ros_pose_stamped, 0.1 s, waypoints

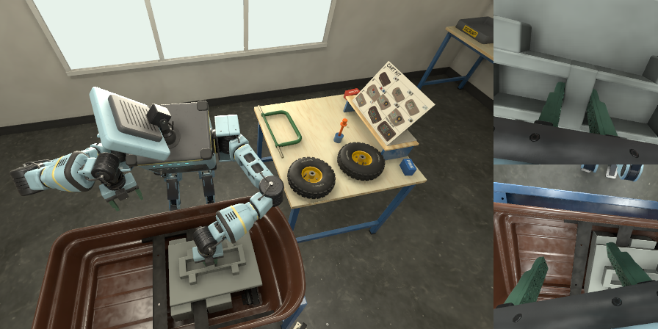R 366 -151 351, 0 1 -100, -43 91 1, 80. L 540 127 114, 1 0 -100, -10 99 0, 30. Base. Camera 954 225 1227, -63 8 -77, 12 99 0
right_pose: {position: {x: 0.3659, y: -0.1512, z: 0.3514}, orientation: {x: -0.218, y: 0.976, z: 0.005, w: 0.000}}
right_gripper: {position: 0.0800}
left_pose: {position: {x: 0.5403, y: 0.1273, z: 0.1145}, orientation: {x: -0.051, y: 0.999, z: -0.001, w: 0.004}}
left_gripper: {position: 0.0296}
base: {forward: 0.0000, left: 0.0000, turn_left: 0.000}

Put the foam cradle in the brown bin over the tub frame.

right_pose: {position: {x: 0.3654, y: -0.1514, z: 0.3511}, orientation: {x: -0.216, y: 0.976, z: 0.006, w: 0.000}}
left_pose: {position: {x: 0.5498, y: 0.1280, z: 0.1154}, orientation: {x: -0.054, y: 0.998, z: 0.002, w: -0.030}}
left_gripper: {position: 0.0198}
base: {forward: 0.0000, left: 0.0002, turn_left: 0.000}
